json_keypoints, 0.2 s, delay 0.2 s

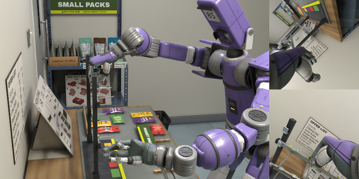R 681 -75 369, 21 -6 -98, 94 -26 22, 0, tips 15 35 124, 16 56 125, 7 44 63, -10 42 56. L 765 268 252, 99 -11 11, 10 99 11, 40, tips 15 -19 125, 24 -74 125, 7 -74 125, -10 -40 66. Base. Camera 1111 1102 757, -43 -85 -31, -89 45 2
{"right": {"points": [655.5, -67.9, 485.9, 671.4, -72.7, 366.7, 690.2, -77.9, 371.1], "thumb": [15.0, 35.3, 124.3], "index": [16.3, 56.2, 125.1], "middle": [6.7, 44.2, 63.1], "ring": [-10.0, 42.1, 56.0]}, "left": {"points": [646.7, 280.7, 238.4, 768.1, 297.4, 255.2, 762.3, 237.9, 248.8], "thumb": [14.8, -18.9, 124.7], "index": [24.2, -73.8, 125.2], "middle": [6.6, -74.3, 125.4], "ring": [-10.0, -40.3, 66.0]}, "base": [0.0, 0.0, 0.000]}

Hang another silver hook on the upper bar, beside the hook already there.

{"right": {"points": [678.2, -74.0, 479.0, 673.8, -73.0, 358.7, 693.1, -78.2, 359.6], "thumb": [16.0, 47.4, 120.1], "index": [17.9, 45.7, 121.3], "middle": [6.6, 44.2, 63.0], "ring": [-9.9, 42.1, 55.9]}, "left": {"points": [647.2, 280.4, 238.0, 768.6, 297.2, 254.8, 762.7, 237.5, 248.4], "thumb": [14.1, -19.2, 124.4], "middle": [6.7, -74.5, 125.4], "ring": [-10.0, -40.3, 66.1]}, "base": [-0.1, -0.1, 0.000]}
